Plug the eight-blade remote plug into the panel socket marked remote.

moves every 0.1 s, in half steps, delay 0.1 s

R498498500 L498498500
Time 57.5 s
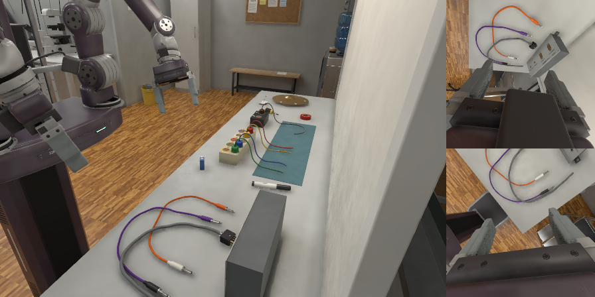C527 R432559358528594522566498425094e372465380 L470562437522587456596472492094e406466473

L502500500502502500500
L512508497507512496500
L527522493517526492500
L548538486527544485500
L568554475534562479500
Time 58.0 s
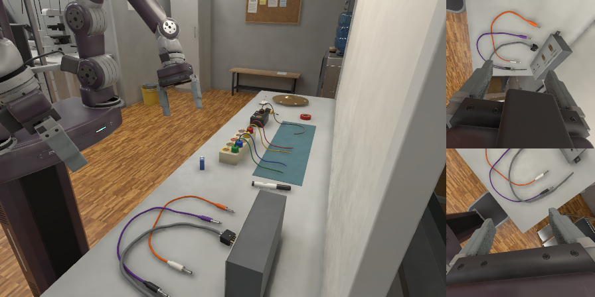C527 R432559358528594522566498424094e372465380 L474565436520590461592469477094e411466472

L583570459541576474500
R500500500 L592584438543590467500
L595596415544600462500
Re502498500 L585604395540606459500e588596406
L568610381534606461500e569606403
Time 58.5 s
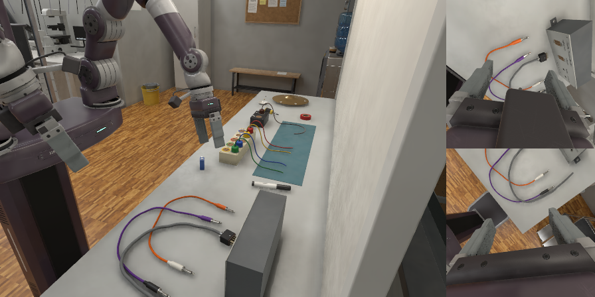C527 R432559358527594522566498424094e372465380 L496587420522596480537473411094e438479456

L546610376530602462500e549608406
Re499504502 L524602379523594466500e531604414
L505588394516580471500
L494568417511560477500
L491546447506540484500
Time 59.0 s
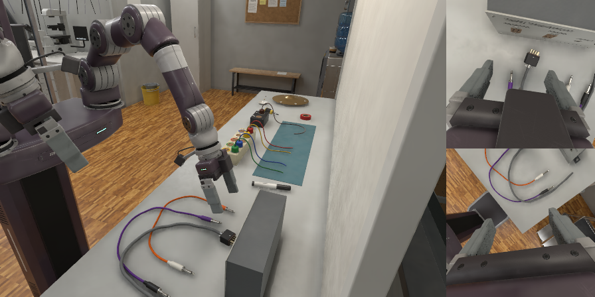C527 R432559358528594522566498424094e372465381 L504614390533592479454496411094e451506433

L494520475502520493500
hold
L498498500498500499500
hold
L499498502498500500462
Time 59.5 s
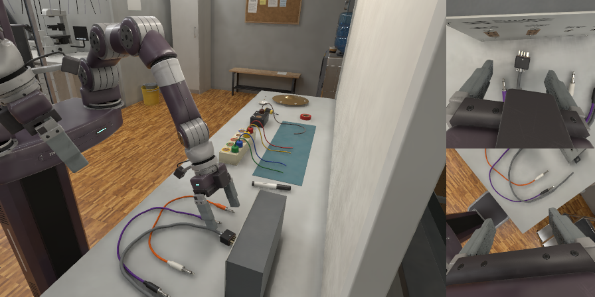C527 R432559358527594522566498425094e372465380 L503618385535591476443500418094e451512429

L498506500500500500500
L499520496
L501534494
L502546493
L504548491
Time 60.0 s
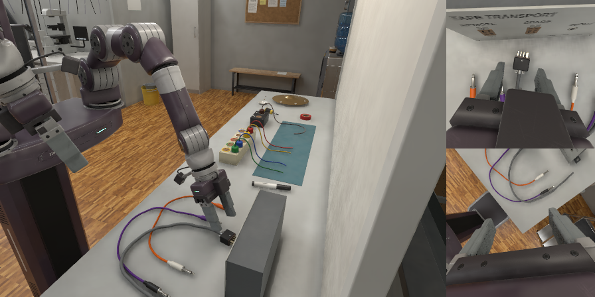C527 R432559358527594522566498425094e372465380 L503624384534591476443500418056e451516428

L504546493
L503536495
L503522497
L502510500
hold
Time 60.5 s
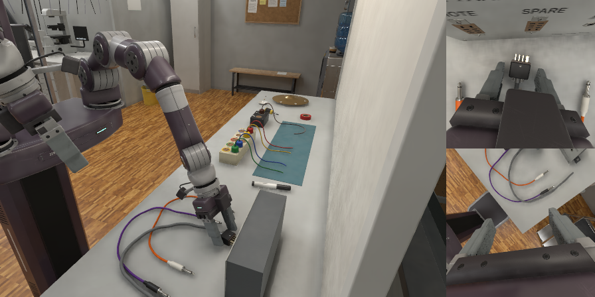C527 R432559358527594522566498425094e372465380 L504633382534591476443500418056e453526425

hold
L500498502500500500460
L499498502500500500460
L499498502500500500460
L498498500500500500490
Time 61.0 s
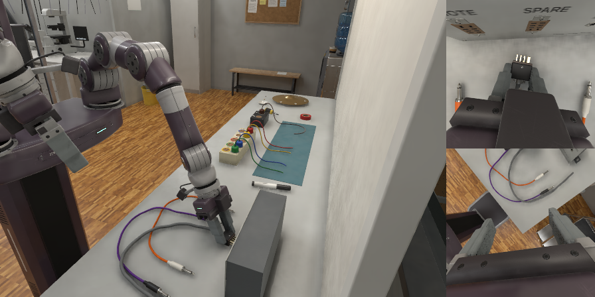C527 R432559358527594522566498425094e372465380 L504634382534591476443500418033e453526425

L498498500500500500490
L498498500500500500490
hold
hold
L499498502
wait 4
L499496502
L497496505
hold
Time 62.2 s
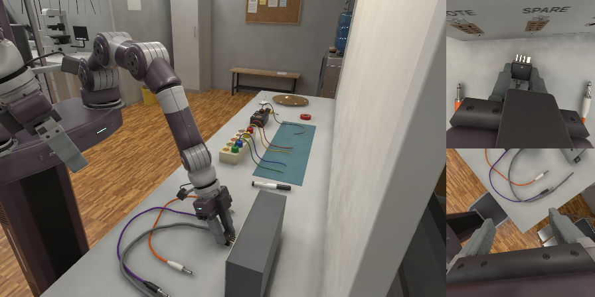C527 R432559358527594522566498425094e372465380 L504634382534591476443500418033e453526425

hold
L498494500498500499500
L499480502493498496500
L501464504488498493500
L499458506477498491500
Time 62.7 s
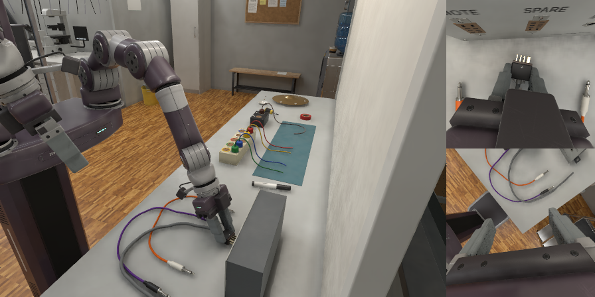C527 R432559358527594522566499425094e372465380 L504632382536590474443499418033e452525426

L498460507468496495500
L498466509461494501500
L502472510462494505500
L502478510463494507500
L500480510462494511500
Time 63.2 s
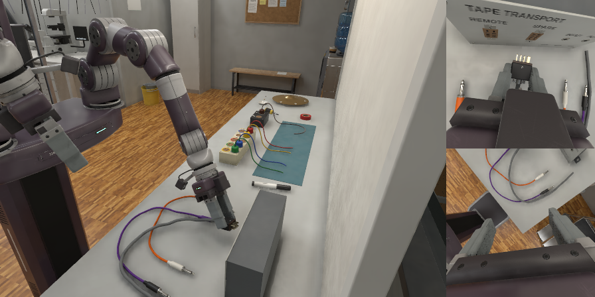C527 R432559358527594522566498425094e372465380 L505623384539579453446478419033e452519435

L501482512463494515500
L501482514463496517500
L503486514466498521500
L503488512466498523500
L503490512466500523500
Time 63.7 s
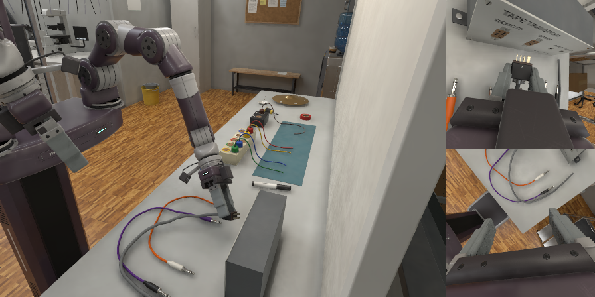C527 R432559358527594522566498425094e372465380 L506618386532565431456446428033e459519443

L503492514466500523500
L503494514468502522500
L503494514468502522500
L503494514466504523500
L501496514466504523500
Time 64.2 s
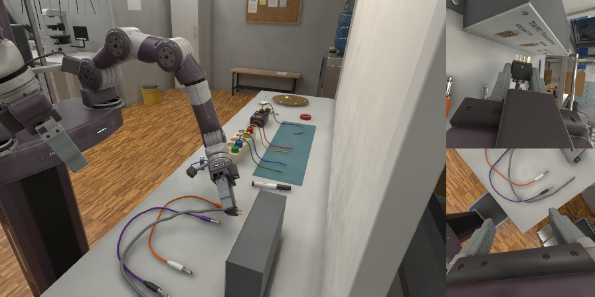C527 R432559358527594522566498425094e372465380 L507617389519549415470420448033e467527451

L503498512466504523500
L503500512466504523500
L503502512466504521500
L503504512465504519500
L500506510467502518500
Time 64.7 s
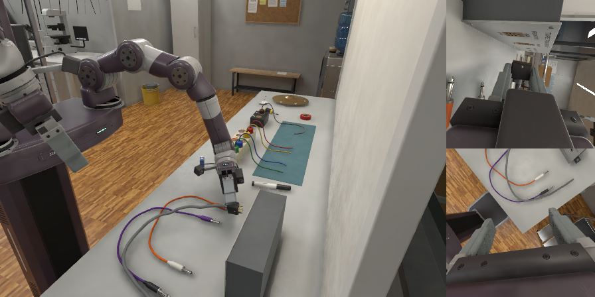C527 R432559358527594522566498425094e372465380 L508617392508524403486404475033e472542458

L502506508469500518500
L499506504476500512500
L499504502483500508500
L499500502
hold
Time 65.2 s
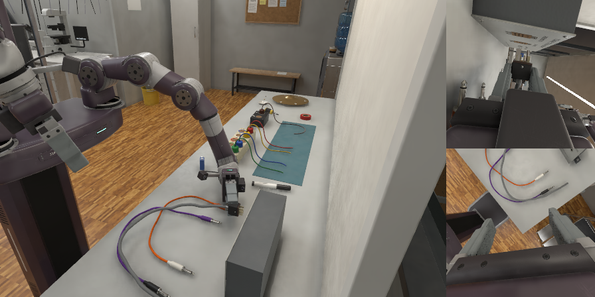C527 R432559358527594522566498425094e372465381 L509619394504502400499400498033e473558460

L498498500498500500500
hold
hold
hold
hold
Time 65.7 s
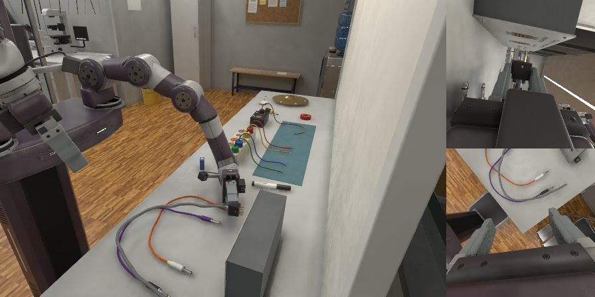C527 R432559358527594522566498425094e372465380 L509619394504501400500400499033e473559461

L498498499
hold
hold
hold
hold
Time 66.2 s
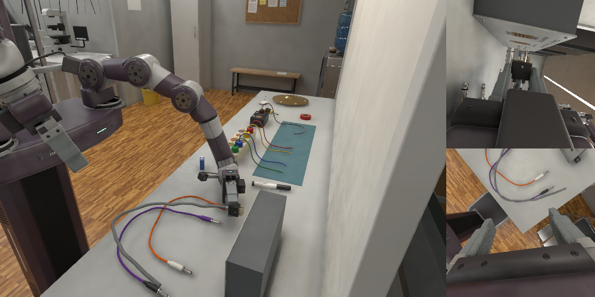C527 R432559358527594522566498425094e372465380 L509619394504501400500400499033e473559460

hold
hold
hold
hold
hold
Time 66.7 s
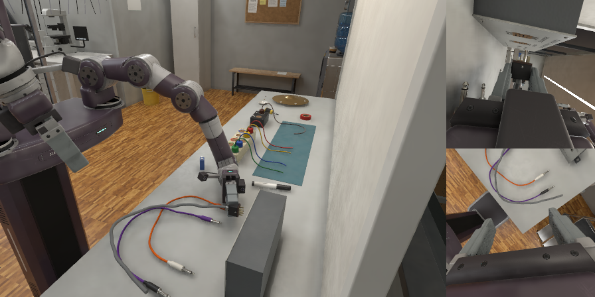C527 R432559358527594522566498425094e372465380 L509619394504501400500400499033e473559460

hold
hold
hold
hold
hold
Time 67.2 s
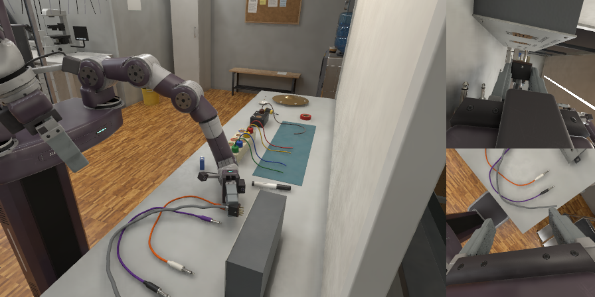C527 R432559358527594522566498425094e372465380 L509619394504501400500400499033e473559460

hold
hold
hold
hold
L507498496
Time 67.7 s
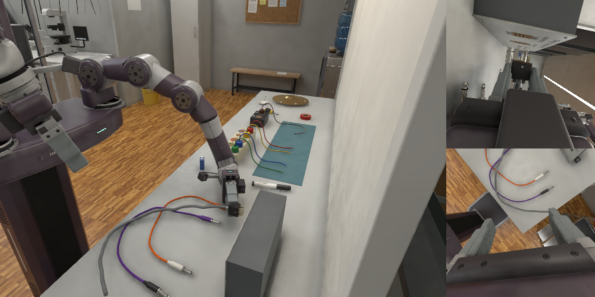C527 R432559358527594522566498425094e372465380 L509619394504501400500400499033e473559460

L517500494499500502500
L523504492
L523506492499500502500
L519506493
L511504495
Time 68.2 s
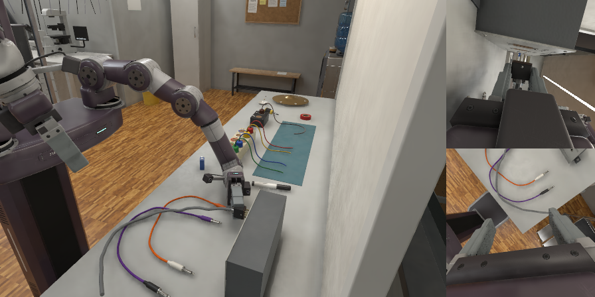C527 R432559358527594522566498425094e372465380 L513620392504500400501400500033e473564460

hold
L500498500
hold
hold
hold
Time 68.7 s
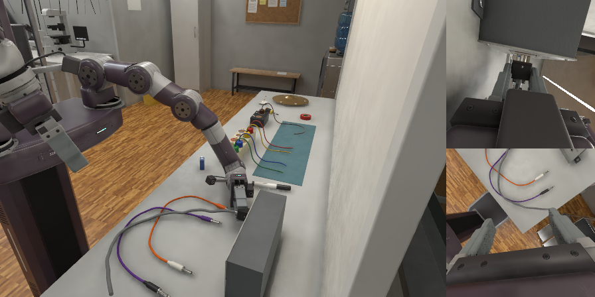C527 R432559358527594522566498425094e372465381 L515621391504500400501400500033e472566460

hold
hold
L500496500
L502496500
L507498496
L511498495
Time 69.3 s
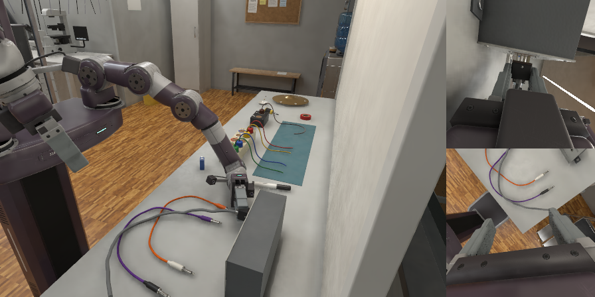C527 R432559358527594522566498425094e372465380 L516621391504500400501400500033e472566460

L515498494
L520498491500496500500
L526498489
L528498489500494500500
L530498489
